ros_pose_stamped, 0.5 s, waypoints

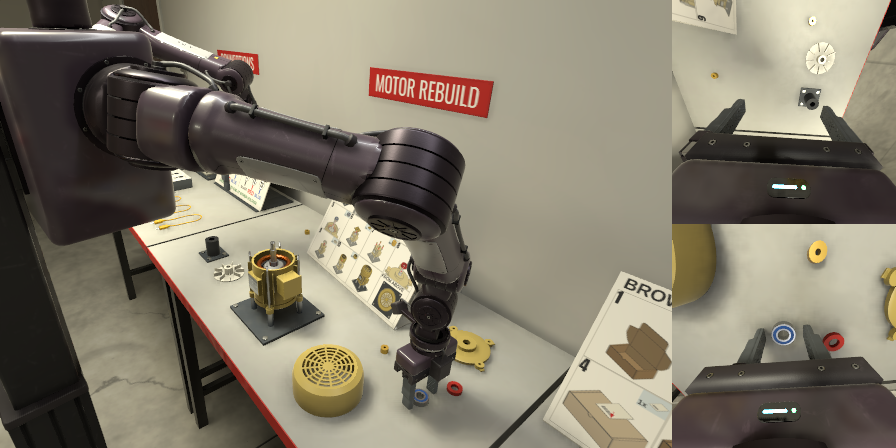R 400 -436 16, 0 0 -100, 99 -17 0, 54. L 477 240 241, 0 0 -100, -99 11 0, 110. Base. Camera -110 -711 635, 64 64 -43, 71 -70 2
right_pose: {position: {x: 0.4001, y: -0.4364, z: 0.0156}, orientation: {x: -0.765, y: -0.644, z: -0.001, w: 0.002}}
right_gripper: {position: 0.0540}
left_pose: {position: {x: 0.4771, y: 0.2404, z: 0.2406}, orientation: {x: 0.668, y: -0.744, z: -0.001, w: 0.001}}
left_gripper: {position: 0.1100}
base: {forward: 0.0000, left: 0.0000, turn_left: 0.000}

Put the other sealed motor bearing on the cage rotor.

right_pose: {position: {x: 0.4002, y: -0.4368, z: 0.0159}, orientation: {x: -0.765, y: -0.644, z: 0.001, w: 0.000}}
right_gripper: {position: 0.0140}
left_pose: {position: {x: 0.4765, y: 0.2406, z: 0.2409}, orientation: {x: 0.668, y: -0.744, z: -0.001, w: 0.001}}
base: {forward: -0.0002, left: 0.0001, turn_left: 0.000}
